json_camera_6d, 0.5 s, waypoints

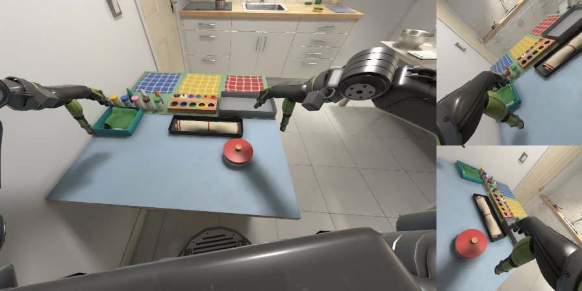R 160 -93 450, -10 49 86, -59 -73 35, 95, tips 15 -8 124, 21 102 126, 4 102 125, -12 102 122, -27 98 105. L -375 -93 459, 4 47 88, -18 87 -46, 95, tips 15 8 124, 21 -102 125, 4 -101 126, -13 -102 122, -28 -101 104. Base. Camera 519, 0 -61 -79
{"right": {"position": [0.160, -0.093, 0.450], "rotation": [-0.803, 0.471, -0.366, -0.588, -0.730, 0.348], "gripper": 0.095, "thumb": [0.015, -0.008, 0.124], "index": [0.021, 0.102, 0.126], "middle": [0.004, 0.102, 0.125], "ring": [-0.012, 0.102, 0.122], "little": [-0.027, 0.098, 0.105]}, "left": {"position": [-0.375, -0.093, 0.459], "rotation": [0.983, 0.141, -0.115, -0.178, 0.870, -0.460], "gripper": 0.095, "thumb": [0.015, 0.008, 0.124], "index": [0.021, -0.102, 0.125], "middle": [0.004, -0.101, 0.126], "ring": [-0.013, -0.102, 0.122], "little": [-0.028, -0.101, 0.104]}, "base": [0.000, 0.000, 0.000]}

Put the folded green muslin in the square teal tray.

{"done": true}
